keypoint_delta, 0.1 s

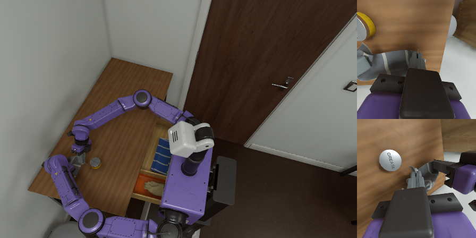R -375 1145 467, -10 89 -44, -35 -45 -82, 3. L -423 1184 373, 0 100 0, -47 0 -89, 2. Base. Camera 1365, 11 82 56, 99 -14 0

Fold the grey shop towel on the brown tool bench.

R500476500498498496501502504 L500476500502500504498500496 B500500500
